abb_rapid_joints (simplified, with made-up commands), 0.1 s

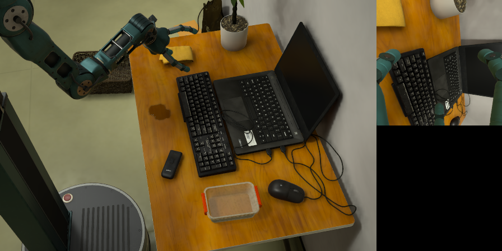R joints -41 13 91 16 -77 61, 490 321 177, 74 16 -66, 61 -58 54, 137, tips 0 -77 153, 67 38 153, -67 38 153. Torso joints 812. Camera 444 -888 1318, 2 61 -79, 99 -9 -4
MoveAbsJ [-40.6,12.9,91.3,15.7,-76.6,60.6], v10, fine, tool0;
g_MoveTo 137.3;
Set_thumb [0.0,-77.0,152.8];
Set_index [66.6,38.5,152.7];
Set_middle [-66.6,38.5,152.7];
Set_torso [811.7];

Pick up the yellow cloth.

MoveAbsJ [-44.5,14.2,88.3,14.7,-68.3,68.5], v200, fine, tool0;
g_MoveTo 137.5;
Set_thumb [0.0,-77.1,153.1];
Set_index [66.9,38.7,152.6];
Set_middle [-66.9,38.8,152.6];
